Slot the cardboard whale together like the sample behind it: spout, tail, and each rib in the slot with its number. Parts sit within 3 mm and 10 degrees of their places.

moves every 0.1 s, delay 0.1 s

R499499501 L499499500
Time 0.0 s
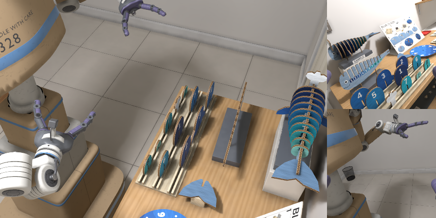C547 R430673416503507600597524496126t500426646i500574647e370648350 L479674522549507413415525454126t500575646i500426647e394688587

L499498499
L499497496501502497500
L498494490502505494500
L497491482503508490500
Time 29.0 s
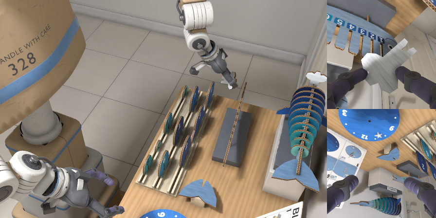C547 R468680356561575526461500592059t500462646i500537647e383624303 L552693473558580518468502595035t500526646i500474647e502610505

L505494505495487488500e501500487
L505495505495486488500e501501483
L505495505495486488500
L505495504495487488500
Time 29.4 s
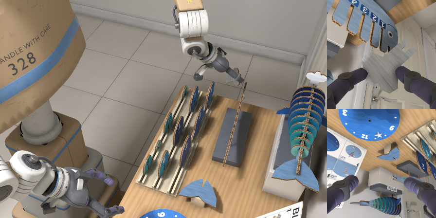C547 R468680355561575526461500592059t500462646i500537647e383624303 L555691475567570525451515586035t500526646i500474647e502611499

L505495504495486488500
L505495505495486489500
L505495505495487489500e497508482
L506494505495486488500e496502475
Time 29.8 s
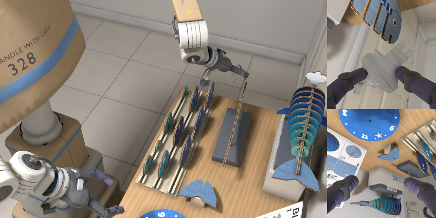C547 R468680355561575526461500592059t500462646i500537647e383624303 L558689476572561534439530573035t500526646i500474647e501614493

L506494504495486488500e494499470
L506494504495486488500i500507498e493500470
L505494505495487488500e491505472
L505495505495487488500t500495498i500508498e490507472
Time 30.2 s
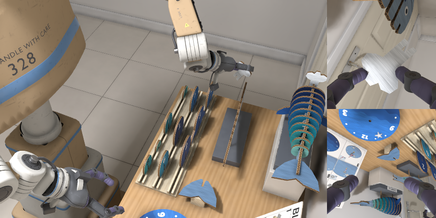C547 R468680355561575526461500592059t500462646i500537647e383624303 L561687478574550545433547557035t500526646i500474647e499614481

L506495505495487488500e489510473
L506494505495486488500e488513475
L506495505495486488500e487518478
L505497504495487488500e485523478
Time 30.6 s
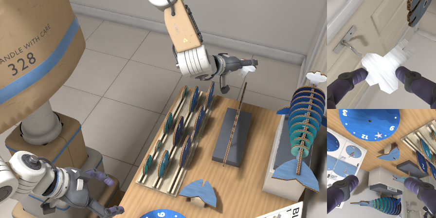C547 R468680355561575526461500592059t500462646i500537647e383624303 L565685480571541557433562540034t500526646i500475647e495619471

L504500503495488489500e483528480
L502502502496491492500
L501505499497493494500
L500505498497494494500
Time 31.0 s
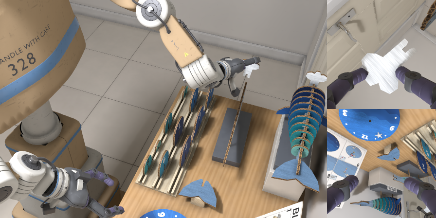C547 R468680355561575526461500592059t500462646i500537647e383624303 L566687480567536565436572526034t500526646i500475647e487631462

L497507504498495495500t500494499i500509498e477530486
L496508509499496497500t500493498i500510497e499506503
L497501510499495496500t500492498i500512497e517490515
L500494503e514490513
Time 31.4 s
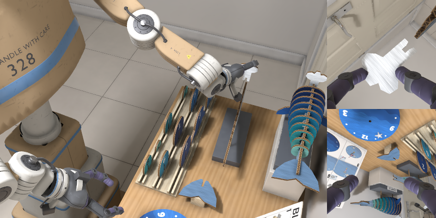C547 R468680355561574526461500592059t500462646i500537647e383624303 L566690481564533569439577520034t500525646i500475647e484637462

L500494501499499498500e506495505
L498497501t500492498i500513497e501500501
hold
hold
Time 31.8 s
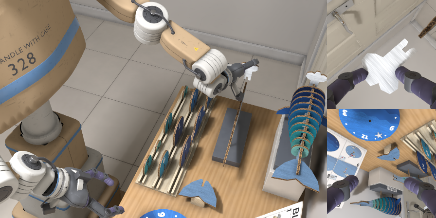C547 R468680355561575526461500592059t500462646i500537647e382624303 L566689481564533569440578519034t500526646i500475647e486636463

R500498502 Li500512496
hold
L498498503
L498498504
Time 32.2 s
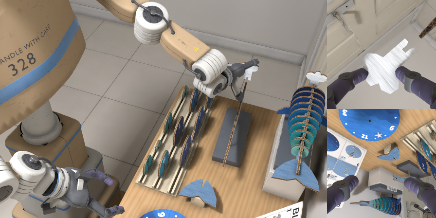C547 R468680355561575526461500592059t500462646i500537647e383624303 L566689481564533569440578519034t500526646i500475647e486635463

hold
hold
hold
L498502501
L498506501
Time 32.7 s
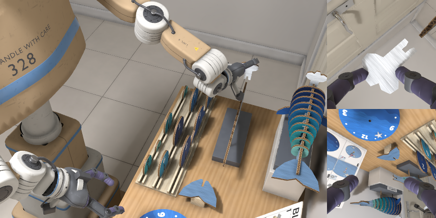C547 R468680355561575526461500592059t500462646i500537647e383624303 L566689481564533569440578519034t500526646i500475646e486636463

L498508501e499505501
L498506501e500504503
L498503503e500503502
Le500501500
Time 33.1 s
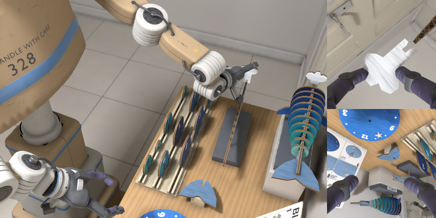C547 R468680355561575526461500592059t500462646i500537647e383624303 L566693480564533569440578519034t500526646i500475646e486638464

hold
hold
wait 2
L498502502
L498506502e500505503
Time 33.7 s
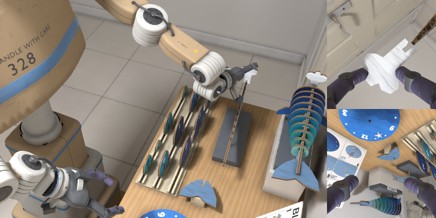C547 R468680355561575526461500592059t500462646i500537647e383624303 L566693481564533569440578519034t500526646i500475646e485638464

L498508502e501506505
L498508503e500506505
L498509502e499507504
L499510502e499508504
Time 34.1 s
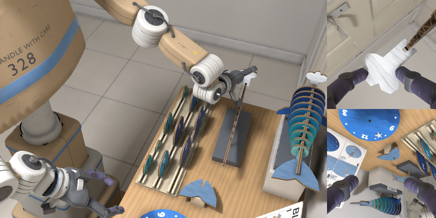C547 R468680355561575526461500592059t500462646i500537647e383624303 L566697481564533570440578519034t500526646i500475646e485640466

L498510502e499508505
L498508502e499507505
L498504502e499505503
Le500502501
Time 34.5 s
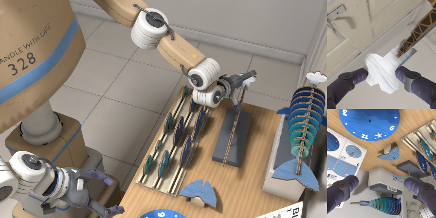C547 R468680355561575526461500592059t500462646i500537647e383624303 L566701481564533570440578519034t500526646i500475646e485643467

Li500510498
Lt500494498i500508498
hold
hold
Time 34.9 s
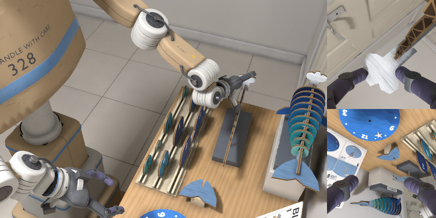C547 R468680355561575526461500592059t500462646i500537647e383624303 L566702480564533569440578519034t500526646i500475647e485643467

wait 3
Lt500497499i500504499
Lt500500501i500501500
Lt500502500i500498500
Lt500504500i500496500
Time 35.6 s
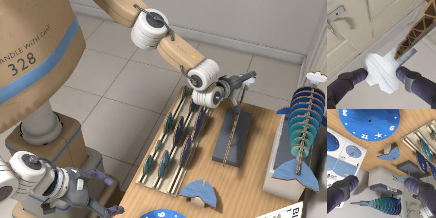C547 R468680355561575526461500592059t500462646i500537647e383624303 L566701480564533569440578519036t500527646i500474647e485643467

Lt500509500i500490500
L498498502t500509500
Lt500505500i500494500
hold
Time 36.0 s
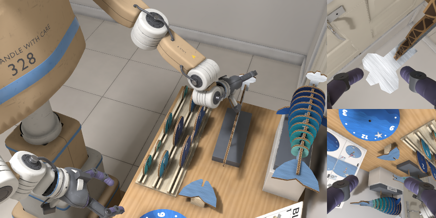C547 R468680355561575526461500592059t500462646i500537647e383624303 L566701480564533569440578519052t500535646i500466647e485643467

hold
hold
Rt500501500i500499500 L493494497e502497501
Rt500509499i500487498 L487490491500500501500t500494500i500506500e504495502
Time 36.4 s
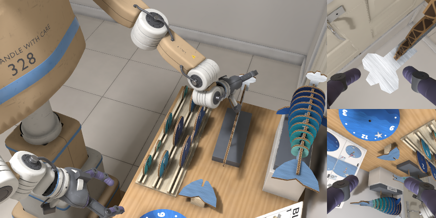C547 R468680355561575526461500592059t500462646i500537647e383624303 L566701480564533569440578519054t500536646i500465647e485643468

Rt500503500i500497500 L484488489501503501500t500488500i500512500e505495503
Rt500513498i500481496 L484488490503506502500t500488500i500512500e505496504
Rt500498500i500504500 L486490494505511504500t500488500i500513500e507499512
L489492498507514505500t500499500i500503499e510503521
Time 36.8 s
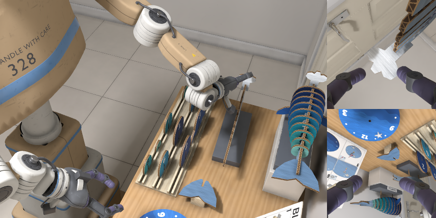C547 R468680355561574526461500592039t500471645i500526645e383624303 L560697474568533566439576525032t500524646i500475647e488641471

L491494499508516506500t500495499i500508498e509509529
L491495498508516505500t500499500i500502500e506519541
L492493499507516504500t500495499i500506499e502522545
L492490502507515504500t500497501i500502501e500518541
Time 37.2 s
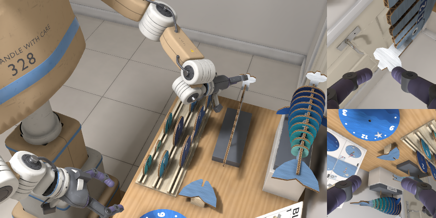C547 R468680355561574526461500592052t500466646i500534646e383624303 L557695472579533551442567547022t500520646i500482646e491648487

L492491500508516505500t500498499i500503499e500510535
R500499501 L492493499508516505500t500495499i500507498e502503530
R502501502 L491493498508517504500t500499500i500502500e504498527
R505503504 L492493498507516504500t500496499i500505499e505493524
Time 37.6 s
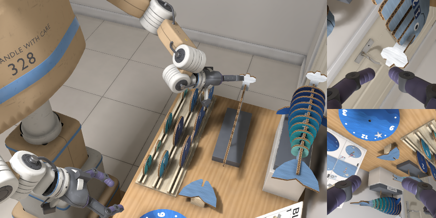C547 R468680356561575526461500592052t500466646i500534646e383625303 L555692471587534535451557566012t500516645i500486645e490651502

R506504505 L492493498507516505500t500502501i500497502e507488521
R506504505 L493492498507516505500t500501501e509482519
R509505505 L493491498508517505500e512475516
R511507506 L492492497508516505500e515467512
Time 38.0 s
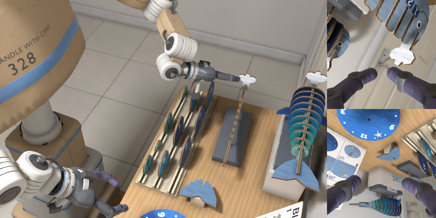C547 R471683357561575526461500592052t500466646i500534646e387627304 L553690469591538517466546582014t500516646i500485647e494645511

R513509507 L492492497507516506500e518453509
R515510508 L493493497507516506500e519442505
R515511509 L493493498507516506500e515436504
R515511509 L493493499508516506500
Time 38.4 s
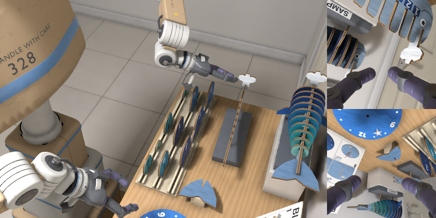C547 R478687360561575526461500592052t500466646i500534646e394631307 L550688466590544499485534593015t500516646i500485647e500623514

R516511509 L492492499508516506500
R516511509 L493492499508516506500e499451506
R516511508 L494492498507516506500e495463513
R516512509 L494492498507516506500e493475519
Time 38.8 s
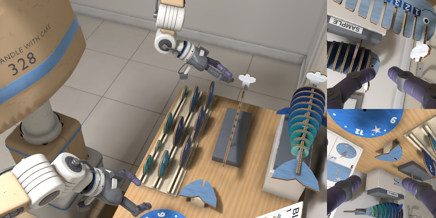C547 R485693364561575526461500592052t500466646i500534646e400635311 L547685465584552484505523597015t500516646i500485647e500602517

R517512509 L494492497507517505500e492485524
R517511508 L494492496507517505500e492493525
R516511508 L494492496507517505500e491496526
R516512508 L494492496507517505500e491498524
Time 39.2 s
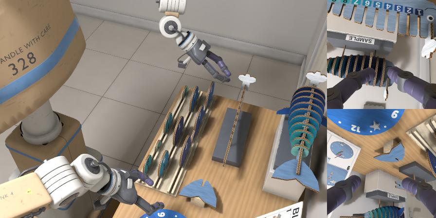C547 R493699368561575526461500592052t500466646i500534646e407638316 L545683463573561470527514595015t500516646i500485647e496597528

R515511508 L494492497507516505500e492498519
R515511508 L494492497508517505500e493498515
R515510507 L494493496508517505500e495499510
R514510507 L494493496508516506500e497500506
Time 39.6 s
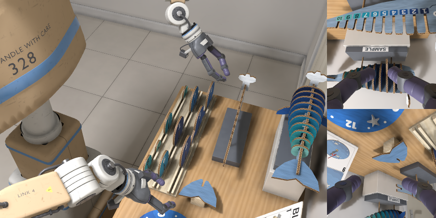C547 R500704371561575526461500592052t500466646i500534646e413641321 L542680461560570461549507587015t500516646i500485647e493597535

R513509506 L494492496508516506500e498499504
R511508506 L494492495507516505500e500499500
R508506505 L494493495507516505500e501499498
R506504503 L494493496506514505500e502500496
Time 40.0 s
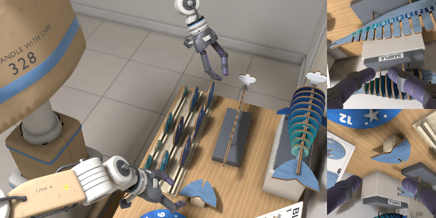C547 R506708374561575526461500592052t500466646i500534646e417643326 L540678460544578456568503573015t500516646i500485647e492597537

R505503502 L495494497505511503500e503500494
R504503502 L496496498503507502500e503500494
L497497498502503501500e503500494
L498498499
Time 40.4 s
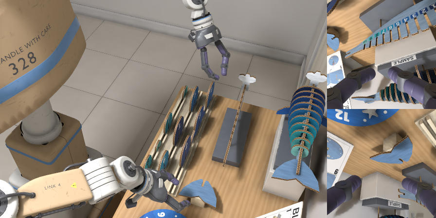C547 R508710375561575526461500592052t500466646i500534646e419644328 L539677458534583455578502563015t500516646i500485647e492596536

hold
hold
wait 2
L499499499
L499499497
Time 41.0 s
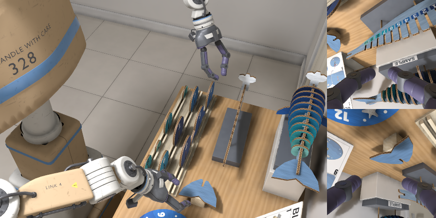C547 R508710375561575526461500592052t500466646i500534646e419644328 L539677458534583456577502563015t500516646i500485647e492597535

hold
hold
hold
B500501500
B500511500
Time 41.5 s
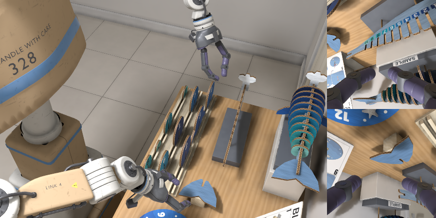C547 R508710375561575526461500592052t500466646i500534646e419644328 L539677458534583456577502563015t500516646i500485647e493597535

B500525500
R500498503 B500537500
B500539500
B500532500
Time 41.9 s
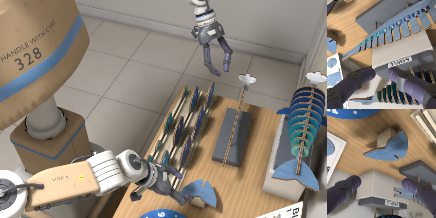C547 R513710385561575526461500592052t500466646i500534646e424644341 L543677468534583456577502563015t500516646i500485647e498597547

B500516500
hold
hold
hold
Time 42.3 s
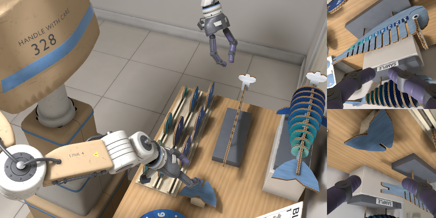C547 R515710391561575526461500592052t500465646i500534646e425644343 L546677473534583456578502563015t500516646i500485647e500596550

hold
hold
hold
hold
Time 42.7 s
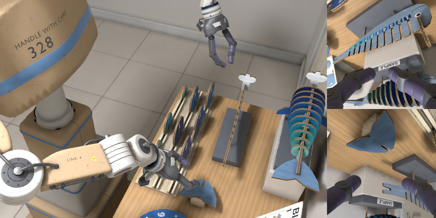C547 R515710392561575526461500592052t500466646i500534646e426644344 L546677474534583456577502563015t500516646i500485647e500597551

L498498498
hold
hold
R499503500e500508503 L498503500e502515501
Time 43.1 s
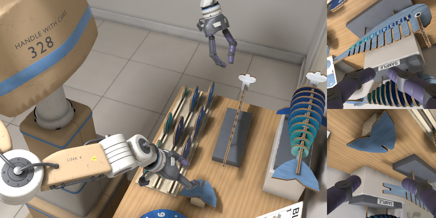C547 R515710391561575526461500592052t500466646i500534646e426644344 L546677473534583456578502563015t500516646i500485647e500597551

R499511500e498521504 L498511500e502535504
R498519500e497531505 L498519500e502547505
R498524500e497533506 L499524500e502550503
R499523500e498530506 L499523500e501544501
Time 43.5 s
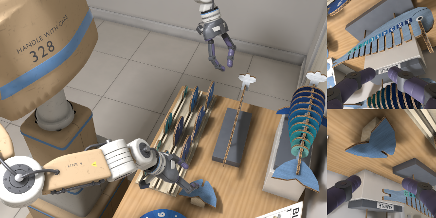C547 R515717391561575526461500592052t500465646i500534646e424655345 L546683473534583456578502563015t500516646i500485647e500614553

R499521500e499527504 L498520500e501538500
R498520500e499527503 L498519499e501539499
R499515499e499525502 L498515499e501538498
Re500519502 L499508499e501531497
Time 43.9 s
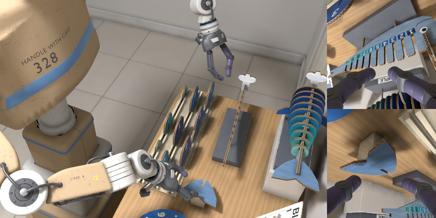C547 R515727391561575526461500592052t500466646i500534646e423667347 L546693474534583456577502563015t500516646i500485647e500631554

R498500500 Le501517497
hold
L498498500
hold
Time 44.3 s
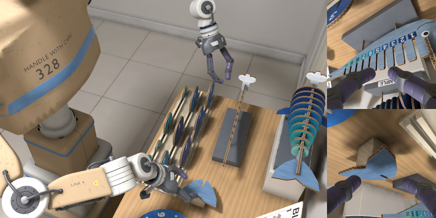C547 R515727391561575526461500592052t500465646i500534646e423669347 L546694474534583456578502563015t500516646i500485647e500635553

R499500499
R499505499
R499511499
R499514500
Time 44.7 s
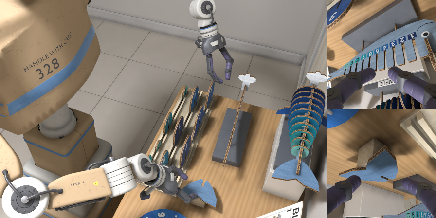C547 R515729391561575526461500592052t500466646i500534646e423670347 L546694474534583456577502563015t500516646i500485647e500635553

R499516500t500502500i500498500
R499511500t500505500i500495500
R499505500
Rt500505500i500496500
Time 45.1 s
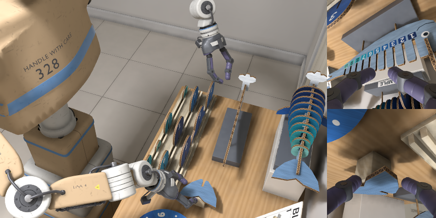C547 R516735391561575526461500592047t500468646i500532646e422672349 L546694474534583456577502563015t500516646i500485647e500635553

R498500499t500505500i500496500
Rt500505500i500496500
Rt500501500i500499500
Rt500503499i500494499
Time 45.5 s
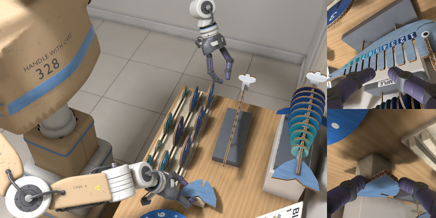C547 R516736391561575526461500592040t500472646i500529647e422672349 L546694474534583456577502563015t500516646i500485647e500635553

Rt500508498i500486497
Rt500513496i500480494
hold
Rt500514496i500480494
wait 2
R500492500
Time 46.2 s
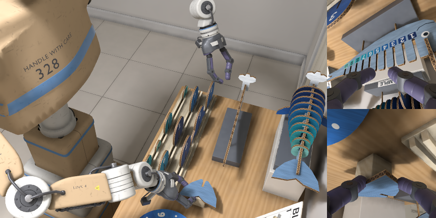C547 R516736391561575526461500592037t500474646i500527646e422672349 L546694474534583456577502563015t500516646i500485647e500635553

R502484500
R510477499500499500500
R518471499500498500500
R522469499500498500500
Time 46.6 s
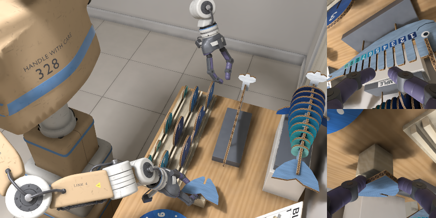C547 R519729391561575526460500592037t500474646i500527646e427667349 L546694474534583456577502563015t500516646i500485647e500635553

R522470500500498500500
R516477500500498500500
R509484499
R503491499 L498498499
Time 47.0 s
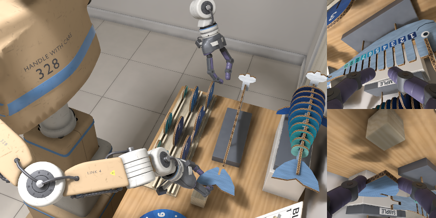C547 R528718391560575528458500591037t500474646i500527646e433661352 L546694474534583456577502563015t500516646i500485647e500635553

hold
hold
hold
R500499502501499500500
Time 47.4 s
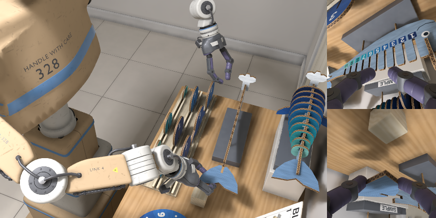C547 R528717391560575528458500591037t500474646i500527646e434660352 L546694474534583456577502563015t500516646i500485647e500635553

R501499504
R501499506500499499500
R501499508
R501499511
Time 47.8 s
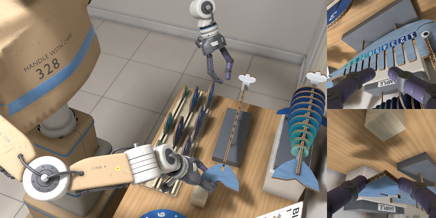C547 R529717394560574529456500590037t500474646i500527646e435660354 L546694474534583456577502563015t500516646i500485647e500635553

R502498512
R503498513
R503498512
R503498513
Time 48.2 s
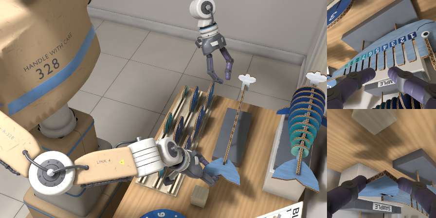C547 R531717399560574529456500590037t500474646i500527646e437660358 L546694474534583456577502563015t500516646i500485647e500635553

R503499513
R503499512
R502498510
hold
